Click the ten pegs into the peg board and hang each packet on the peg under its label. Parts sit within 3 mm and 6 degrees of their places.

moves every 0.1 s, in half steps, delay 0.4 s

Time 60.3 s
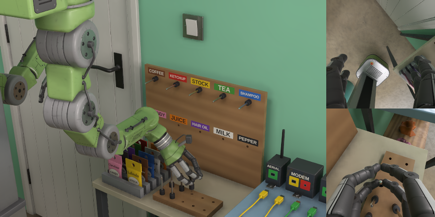C524 R521728626562577485476500403000t518493645i518507645m482510646r482491647e451665565 L402688701500600500599500511126t518574647i518426647m482426647r482574647e374653634

R448482555553544513500i500497499
R445488555555544514500
R446488554555544514500t500503500
R446490554555542514500i500497499
R446488554555542514500
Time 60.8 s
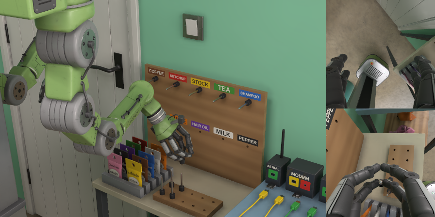C524 R512715635554584495453525415000t518493646i518507645m482510646r482491647e451663566 L401688701500600500599500511126t518574647i518426647m482426647r482574647e374653634

R446488554555544514500t500502499
R446488554555544514500
R446490554555544514500
R445490552555542514500
R445490552555542514500
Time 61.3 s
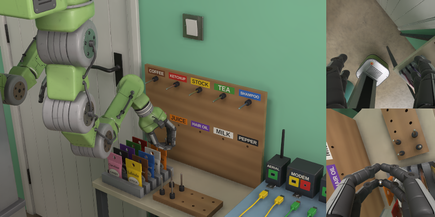C524 R497712651546587519421549463000t518494646i518507646m482510646r482491647e448665565 L401688701500600500599500511126t518574647i518426647m482426647r482574647e374653634

R445490552555542514500
R445490555555544514500
R448494558555544514500
R452500565555542514500
R474516568546534512500
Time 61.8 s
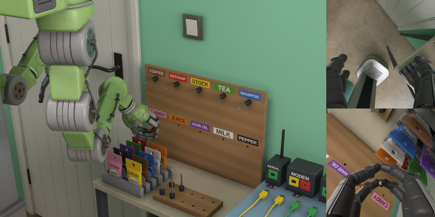C524 R484709665547579539412546513000t518494646i518507646m482510646r482491647e445667564 L401688701500600500599500511126t518574647i518426647m482426647r482574647e374653634

R504534571529522507500
R527544562514510505500
R535540548506504503500
R527528527
R516512509
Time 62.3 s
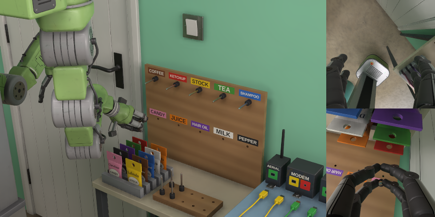C524 R474710682555564553421521558000t518494646i518507646m482510646r482491647e442668570 L401688701500600500599500511126t518574647i518426647m482426647r482574647e374653634

hold
hold
hold
hold
R506498505
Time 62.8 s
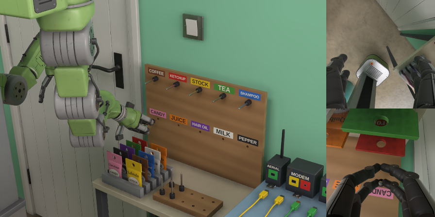C524 R480718691556563553423517561000t518494646i518507646m482510646r482491647e443665581 L401688701500600500599500511126t518574647i518426647m482426647r482574647e374653634

R510498509
R512498511
R510500507
R509498508
R509498508
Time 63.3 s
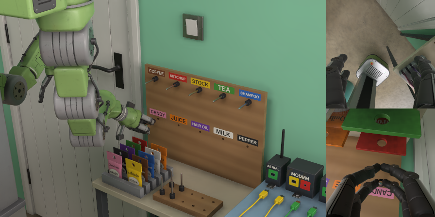C524 R481718692556563554422517561000t518494646i518507646m482510646r482491647e444665582 L401688701500600500599500511126t518574647i518426647m482426647r482574647e374653634

R508498510
R511498512
R514496518
R517496520
R521492527
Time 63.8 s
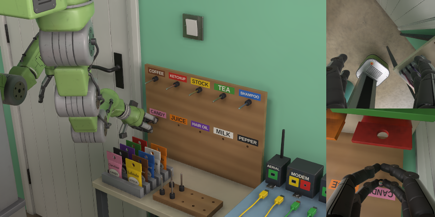C524 R483718694556563553423517561000t518494646i518507646m482509646r482491647e444664585 L401688701500600500599500511126t518574647i518426647m482426647r482574647e374653634

R524494530
R523490529m500495499
R521490527
R514492521
R508494510
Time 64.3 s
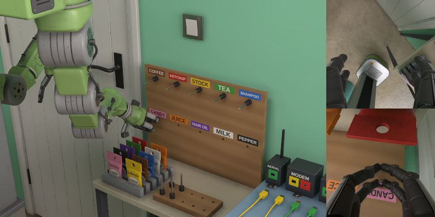C524 R484718696556564553423518561000t518494646i518507646m482509645r482491645e445662589 L401688700500600500599500511126t518574647i518426647m482426647r482574647e374653634

R503496503
R498496496
R497496494
hold
hold
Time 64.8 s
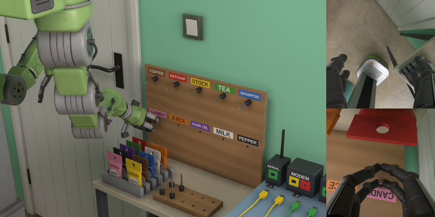C524 R484718696556563553423517561000t518494646i518507646m482509646r482491646e445662588 L401688701500600500599500511126t518574647i518426647m482426647r482574647e374653635

hold
hold
hold
hold
hold
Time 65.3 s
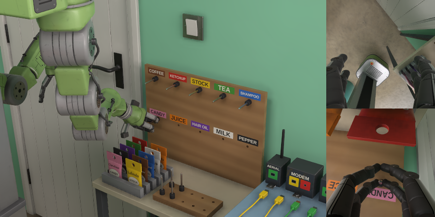C524 R484718696556563554422517561000t518494646i518507646m482509646r482491647e445663587 L401688701500600500599500511126t518574647i518426647m482426647r482574647e374653634

hold
R485496478t500501499i500498499m500496498r500504498
R470492459t500497500i500502500m500500499r500500499
R456478436496496499500t500492501i500507501m500505500r500496500
R458462421490492496500t500491501i500508501m500506501r500494500
R482466419474478493500m500506501
R512484424458464487500t500497500
